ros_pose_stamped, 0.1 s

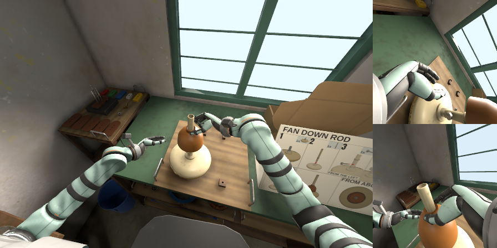R 433 50 267, -25 83 -50, 96 29 0, 17, tips 13 18 104, 13 58 105, 6 37 53. L 443 178 154, 41 -91 -8, -70 -38 60, 26, tips 13 -20 105, 18 -59 105, 3 -58 105. Base. Camera 114 14 640, 67 11 -74, 16 -99 -1
right_pose: {position: {x: 0.4333, y: 0.0496, z: 0.2672}, orientation: {x: -0.513, y: -0.698, z: -0.299, w: 0.401}}
right_gripper: {position: 0.0168}
right_thumb: {thumb_x: 0.0127, thumb_y: 0.0185, thumb_z: 0.1044}
right_index: {index_x: 0.0125, index_y: 0.0584, index_z: 0.1053}
right_middle: {middle_x: 0.0056, middle_y: 0.0374, middle_z: 0.0527}
left_pose: {position: {x: 0.4425, y: 0.1778, z: 0.1542}, orientation: {x: 0.714, y: -0.179, z: 0.423, w: 0.529}}
left_gripper: {position: 0.0258}
left_thumb: {thumb_x: 0.0126, thumb_y: -0.0203, thumb_z: 0.1046}
left_index: {index_x: 0.0179, index_y: -0.0588, index_z: 0.1053}
left_middle: {middle_x: 0.0035, middle_y: -0.0585, middle_z: 0.1051}
base: {forward: 0.0000, left: 0.0000, turn_left: 0.000}

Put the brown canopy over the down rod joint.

right_pose: {position: {x: 0.4334, y: 0.0491, z: 0.2257}, orientation: {x: -0.514, y: -0.697, z: -0.298, w: 0.400}}
right_gripper: {position: 0.0017}
right_thumb: {thumb_x: 0.0140, thumb_y: 0.0348, thumb_z: 0.1006}
right_index: {index_x: 0.0147, index_y: 0.0427, index_z: 0.1012}
right_middle: {middle_x: 0.0056, middle_y: 0.0374, middle_z: 0.0526}
left_pose: {position: {x: 0.4424, y: 0.1776, z: 0.1540}, orientation: {x: 0.714, y: -0.179, z: 0.423, w: 0.529}}
left_gripper: {position: 0.0261}
left_thumb: {thumb_x: 0.0128, thumb_y: -0.0206, thumb_z: 0.1046}
left_index: {index_x: 0.0179, index_y: -0.0584, index_z: 0.1052}
left_middle: {middle_x: 0.0035, middle_y: -0.0584, middle_z: 0.1051}
base: {forward: 0.0000, left: -0.0001, turn_left: 0.000}
